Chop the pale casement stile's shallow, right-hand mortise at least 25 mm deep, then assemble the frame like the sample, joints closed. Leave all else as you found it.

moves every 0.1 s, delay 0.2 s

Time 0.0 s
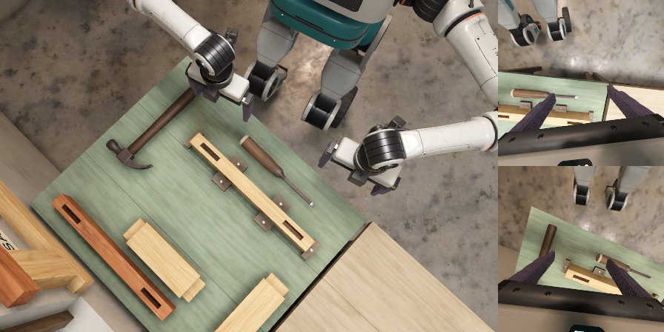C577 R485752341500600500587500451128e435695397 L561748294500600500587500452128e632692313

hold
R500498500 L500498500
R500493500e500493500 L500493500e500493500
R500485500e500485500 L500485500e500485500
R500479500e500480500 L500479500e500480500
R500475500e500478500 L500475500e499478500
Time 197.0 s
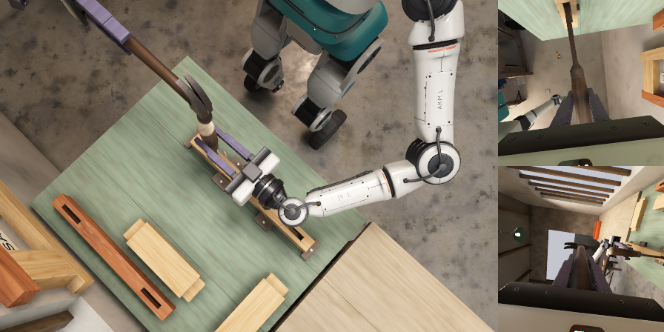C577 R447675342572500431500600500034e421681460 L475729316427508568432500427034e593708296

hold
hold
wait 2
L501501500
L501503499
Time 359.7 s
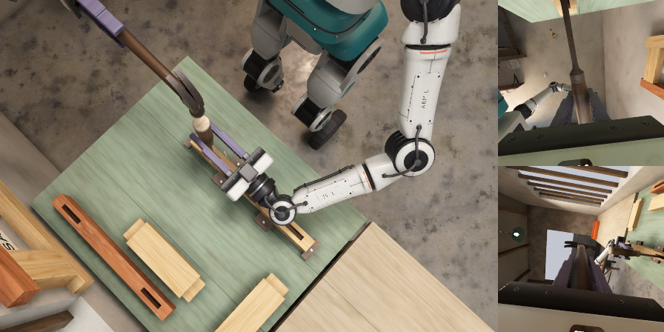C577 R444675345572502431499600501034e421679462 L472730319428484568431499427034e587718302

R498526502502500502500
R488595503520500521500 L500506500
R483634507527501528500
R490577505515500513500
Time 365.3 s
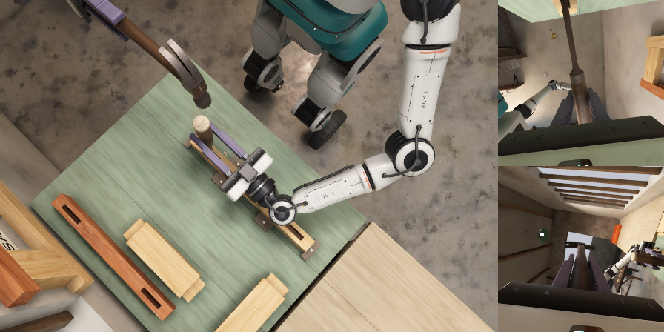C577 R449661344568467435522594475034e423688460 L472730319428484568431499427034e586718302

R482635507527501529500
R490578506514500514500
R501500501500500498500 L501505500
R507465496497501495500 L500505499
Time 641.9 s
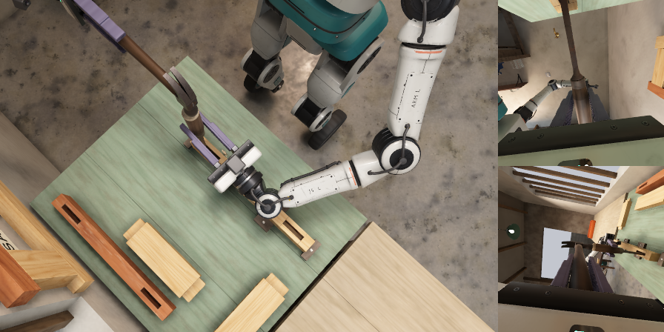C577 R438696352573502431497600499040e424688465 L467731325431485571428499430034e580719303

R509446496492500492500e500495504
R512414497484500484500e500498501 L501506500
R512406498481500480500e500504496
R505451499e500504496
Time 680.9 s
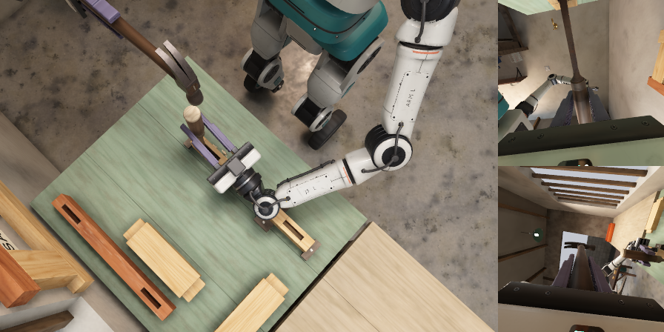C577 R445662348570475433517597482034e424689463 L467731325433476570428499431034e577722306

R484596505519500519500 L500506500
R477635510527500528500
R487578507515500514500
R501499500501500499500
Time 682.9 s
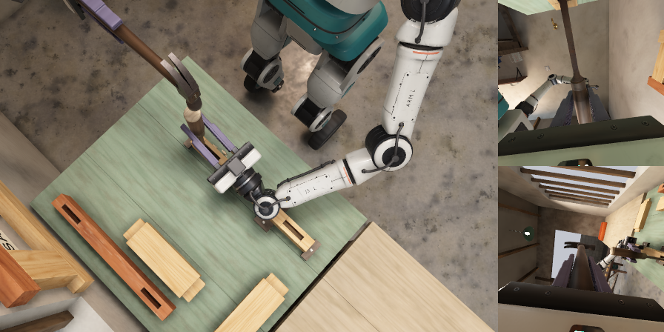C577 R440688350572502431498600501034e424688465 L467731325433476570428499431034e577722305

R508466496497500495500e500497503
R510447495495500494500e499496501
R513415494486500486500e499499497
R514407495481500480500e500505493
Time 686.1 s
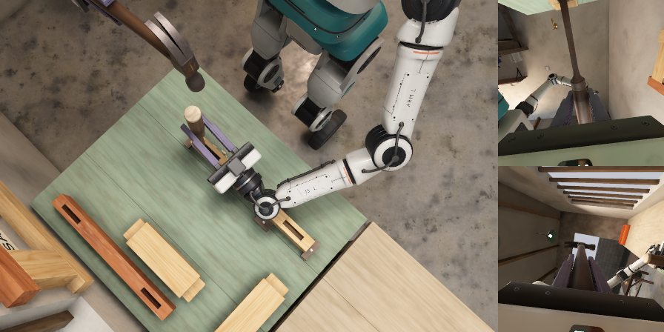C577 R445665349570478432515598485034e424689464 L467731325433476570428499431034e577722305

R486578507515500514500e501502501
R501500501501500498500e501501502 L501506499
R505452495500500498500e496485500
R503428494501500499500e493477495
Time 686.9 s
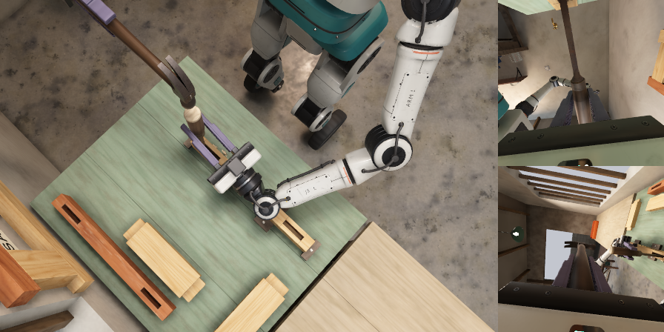C577 R440673350572505431497600504034e422683463 L467731325433476570428499431034e577722306

R501497499496500496500 L501507500
hold
L501506500
hold
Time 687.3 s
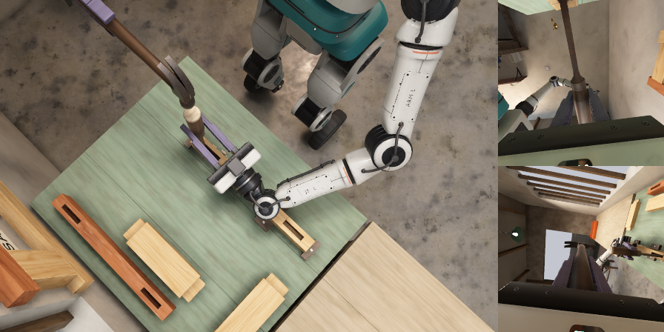C577 R440673349572504431498600503034e422683464 L467731325433476570428499431034e577722306

R502492500495500495500
R512466498483500483500
R520446498473500474500
R511473500
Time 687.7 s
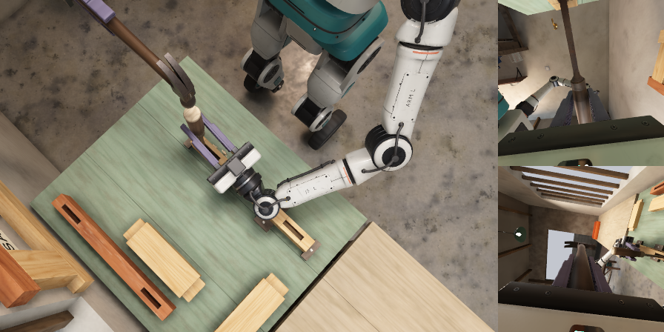C577 R441670349572497431502600498034e422684464 L467731325433476570428499431034e577722306

R497524502502499502500
R484594505521500521500
R477634509528501528500
R487577507515500513500
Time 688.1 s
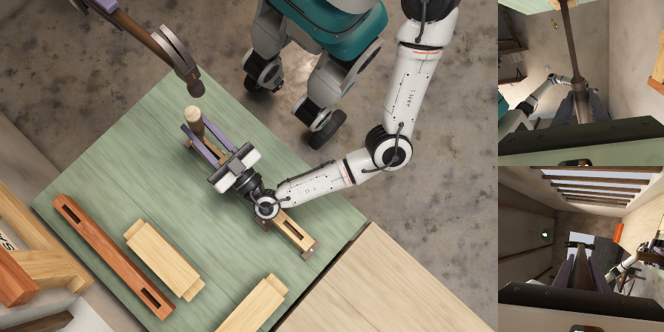C577 R443678350572493431504600494034e424689465 L467731325433476570428499431034e577722306

R502500500499500498500 L501507499
R508465496496500495500
R511447495495500494500e497489501
R514415495487500487500
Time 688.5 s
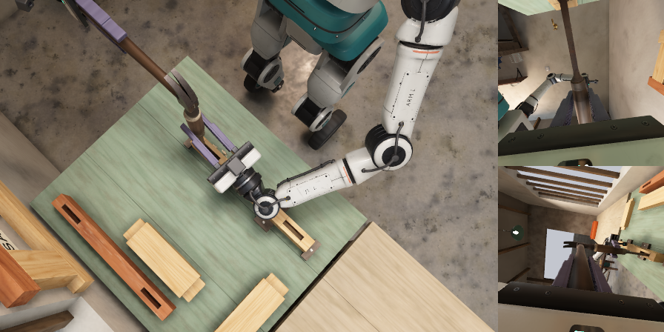C577 R441690351572498431501600498034e425692465 L467731325433476570428499431034e577722306

R514407495482500481500 L501506500
R506450498489500488500
R495518501502500502500
R483597504519500520500 L500507500
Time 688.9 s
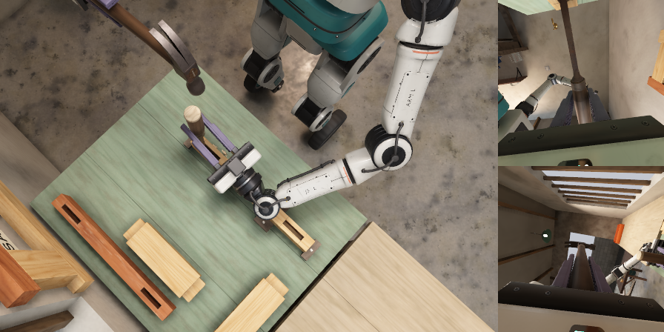C577 R446659349570474433518597481034e424690464 L467731325433476570428499431034e577722306

R477635509527500529500
R486577507515500514500
R501498500500500498500e500499501
R505449496502501500500e495480501 L500498499
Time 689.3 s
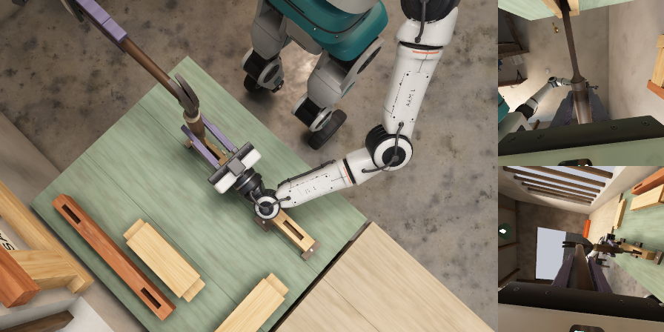C577 R439694351572508431493600503037e424689465 L467734325433479571428499431035e577722306

R504424495501500501500e493473497 L501500499
R502442498499500500500 L501503501
R501479500 L500504501
hold
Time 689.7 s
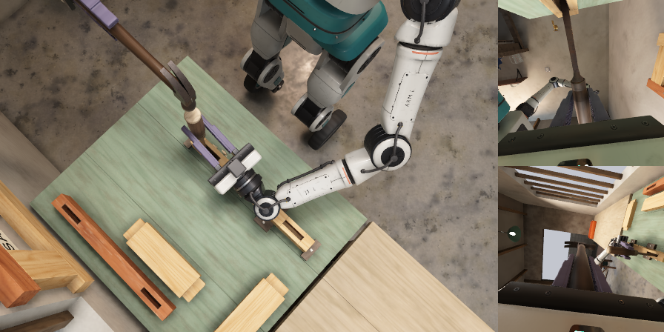C577 R441673350572506431495600504034e422683464 L467734325433477570428499431034e576722306

R500495500495500496500 L500504500
R500497499495500495500
R500497499496500495500 L500505500
R500497500
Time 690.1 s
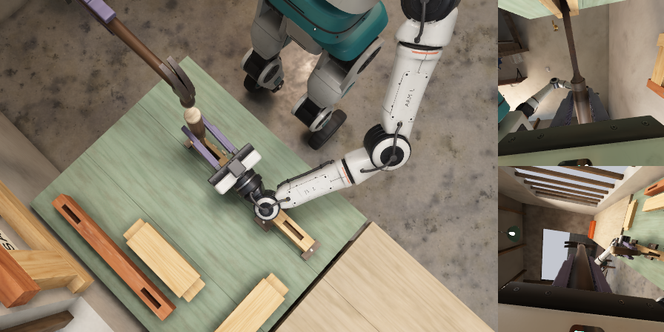C577 R440673350572506431496600504034e422683464 L467734325433477570428499431034e576722306

R501497500497500497500
R500498500 L500499500500500500500
R500498500497500497500 L500495501499500500500
L501492501
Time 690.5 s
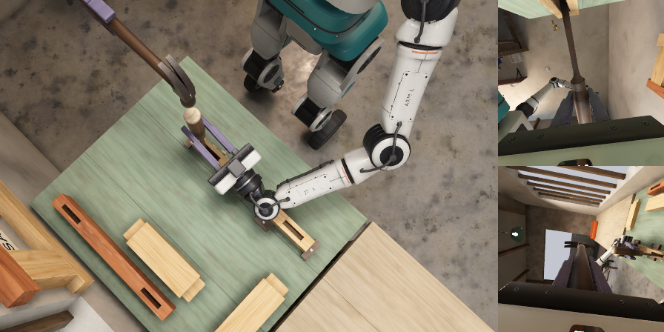C577 R441672350572504431497600503034e422683464 L467734325433477570428500431034e576722306

L501492501501501501500
L501495500502501502500
R500497500497500497500 L501499499
R500497500 L501502500501501501500
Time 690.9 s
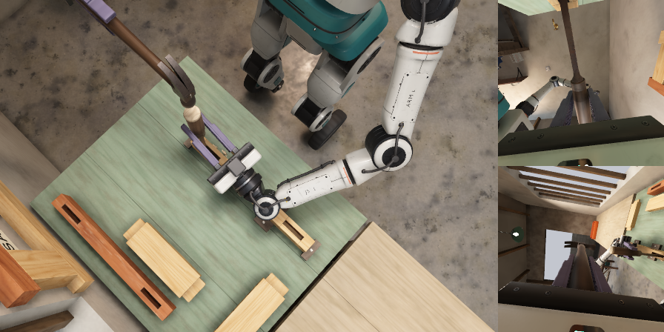C577 R440673350572504431498600503034e422684464 L467731325434475571427499431034e576722306

hold
L500500501501500500500
hold
hold
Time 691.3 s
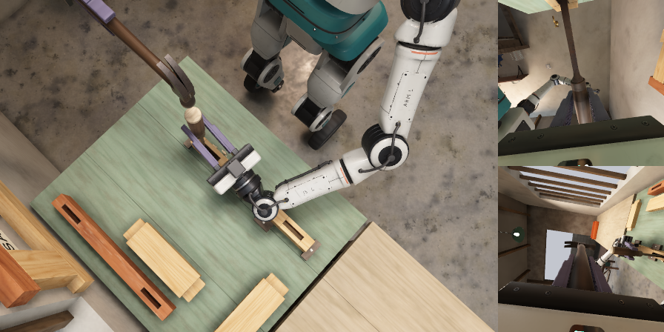C577 R440673350572503431498600502034e422684464 L467732325434474571427499432034e575722306

hold
L500502500
L500504500
L500504500
L501506500
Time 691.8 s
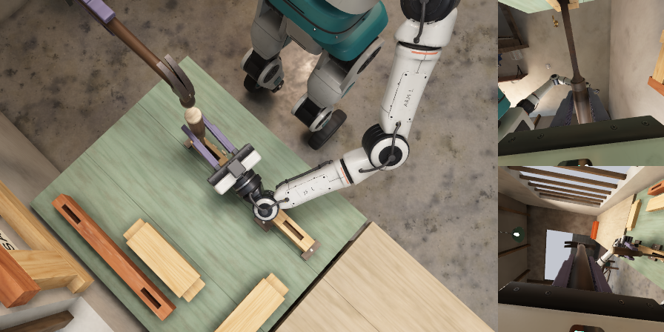C577 R440673350572503431498600502034e422684464 L467732325434474571427500432034e575722306

L500507501
L500508501
hold
hold
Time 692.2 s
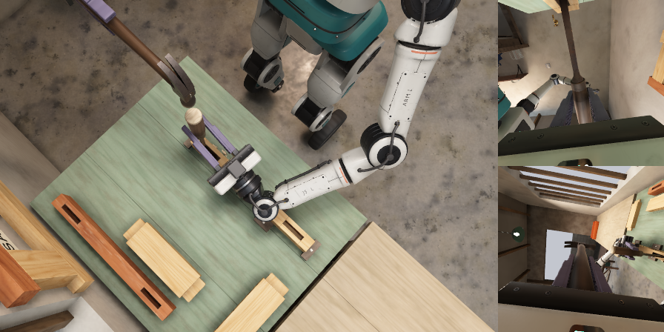C577 R441672350572503431498600502034e422684464 L467732325435473571427500432034e574723307

R514468494484499484500
R524446491473500473500 L500507501
R514472496
R497526501502500502500 L501506500
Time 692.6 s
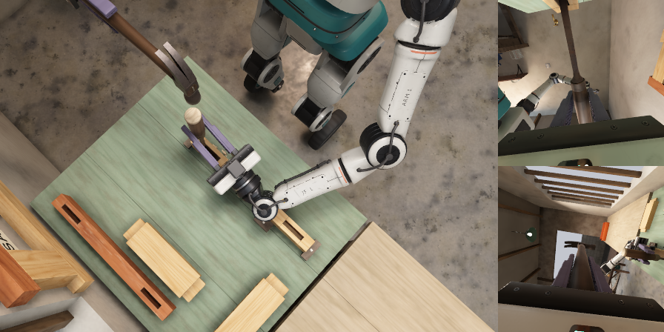C577 R445664348571482432512598487034e423686464 L467732325435473571427499432034e574723307

R482594506520500521500
R475634510528500529500
R486577507515500514500
R502500501500500497500e499495502
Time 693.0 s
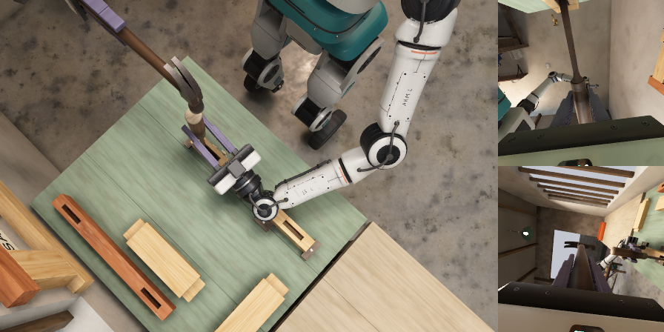C577 R442688349572503431497600502034e424690464 L467732325435473571427499432034e574723307

R509466496497500495500e498489504
R512447494495500495500e498493500
R515415494487500487500
R515407495481500481500
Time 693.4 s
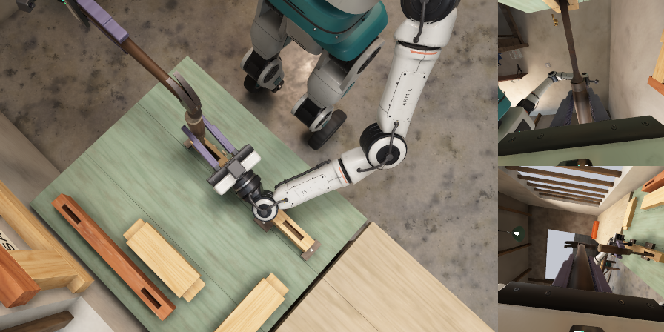C577 R442687349572498431501600498034e424690465 L467732325435473571427500432034e574723307

R506451498488500488500
R495518501503499502500
R482596505520500520500
R475635510526501527500
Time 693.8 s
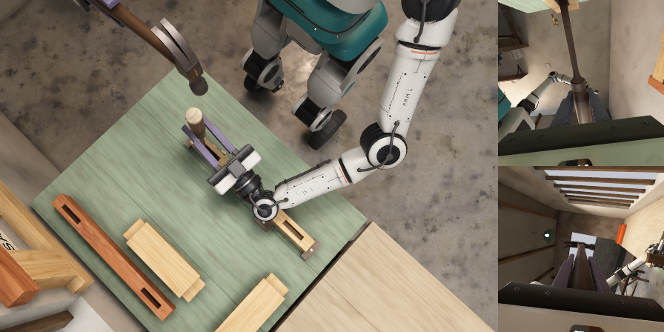C577 R447662348570477433516597484034e424690463 L467732325435472571427499432034e574723307

R486578507514500513500
R501501501501500498500e499497501
R504452495500500498500
R502431494501500499500
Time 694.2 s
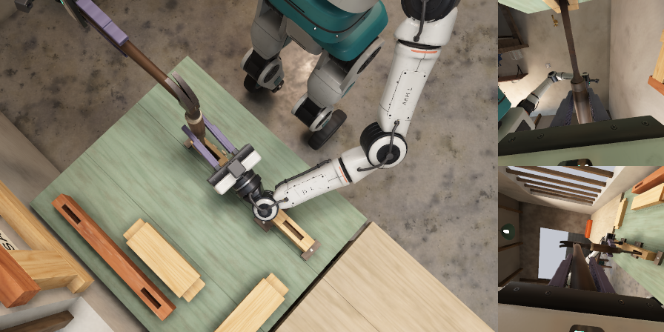C577 R440693350572503431497600501034e424690465 L467732325435473571427499432034e574723307

R501443497
R501479500
hold
R500495499496500496500
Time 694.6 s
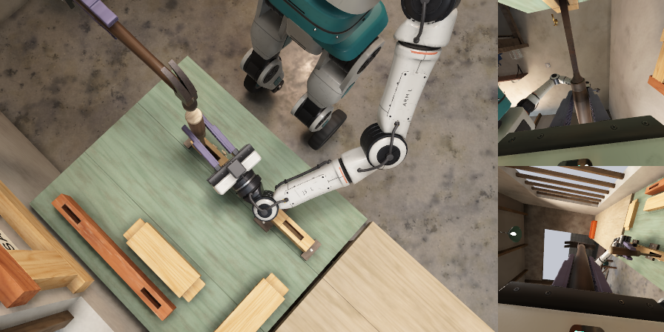C577 R441674349572506431496600505034e422684463 L467732325435472571427499432034e574723307

R500496499495500495500
hold
hold
R500498500497500497500
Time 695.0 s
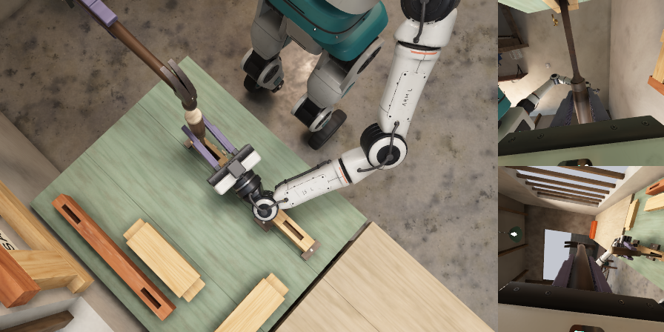C577 R441674349572504431497600503034e422684463 L467732325435473571427499432034e575723307

hold
R507480498490500490500
R520449495477500477500
R519453496477499478500
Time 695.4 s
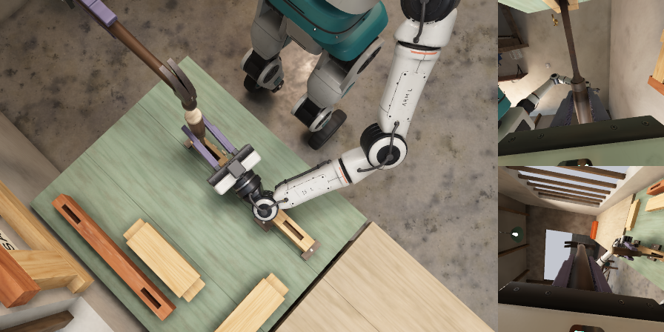C577 R441673349572502431499600501034e422684463 L467732325435473571427499432034e575723307

R505495500492499492500
R489559504511500511500
R477626509527500527500
R479614510523500524500
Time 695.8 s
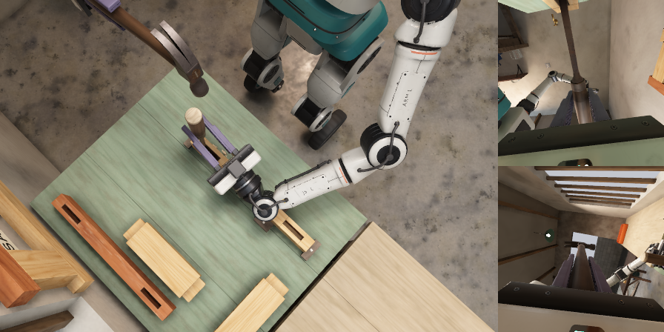C577 R446665348571477433515597483034e424692462 L467732325435473571427499432034e574723307

R495527504503500503500e500497502 L500505500
R506483498500501496500e498491503
R510458495497500495500e498491502 L501506499
R513430494491500491500e498495498
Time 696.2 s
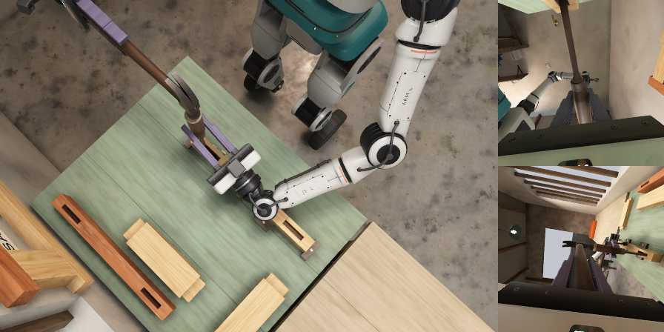C577 R440694351572500431499600499034e424691464 L467732325435473571427499432034e574723307

R515405493483500483500
R512425496484500484500
R502482500495500495500
R489559503511500511500
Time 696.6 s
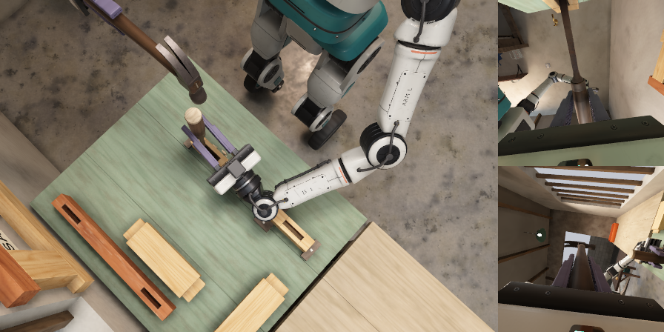C577 R447662348570477433516597483034e424690463 L467732325435473571427499432034e574723307

R476627508526500527500
R478614509523500523500
R494527504503500503500
R503477498502501499500
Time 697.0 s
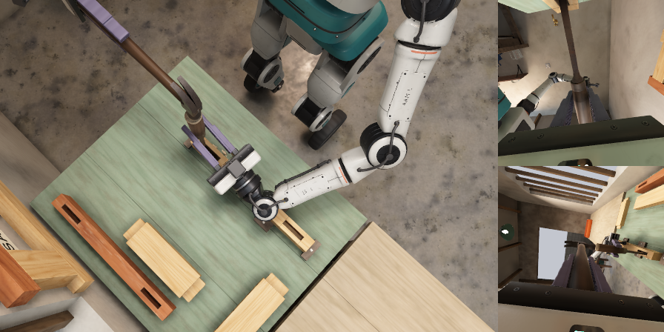C577 R440694350573507432493600503038e424690464 L467732325435473571427499432035e574723307

R504438494502501500500e494477500
R502432495500501500500e493475497
R501461499499500499500
hold
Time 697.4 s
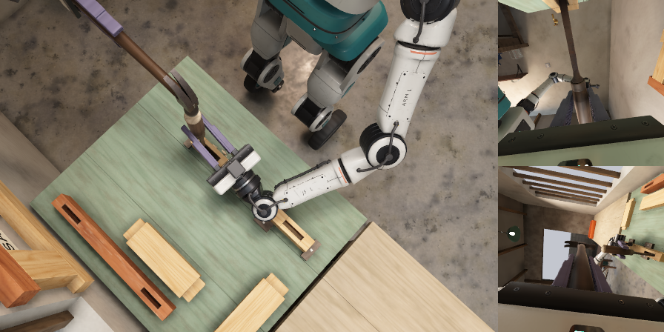C577 R441679349572504431497600503034e423687464 L467732325435472571427499432034e574723307

hold
R500496500496500496500
R501496500495500495500
hold
